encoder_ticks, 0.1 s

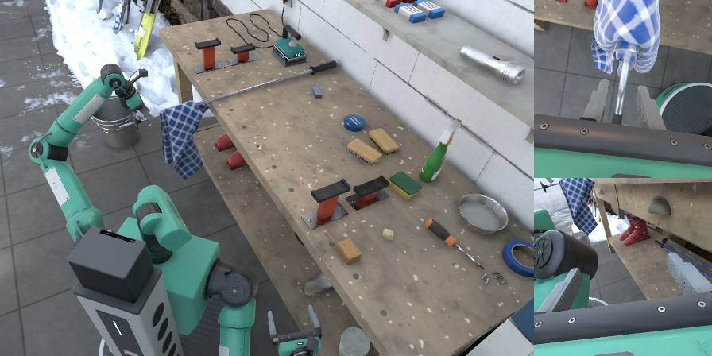R joints -49 10 130 130 -17 97 -31, 20 -427 783, 88 46 -12, 46 -89 -1, 110. L joints 118 53 -71 91 -70 104 3, 557 296 922, 31 -31 -90, -70 -71 0, 36. Torso joints 183. Camera -504 -455 1891, 67 16 -73, 29 -96 5
1492,2162,3523,3522,1853,3148,1690,110,3390,2652,1241,3083,1253,3227,2087,36,183

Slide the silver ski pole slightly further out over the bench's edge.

1492,2163,3522,3522,1853,3148,1690,110,3373,2657,1238,3103,1243,3206,2096,36,183
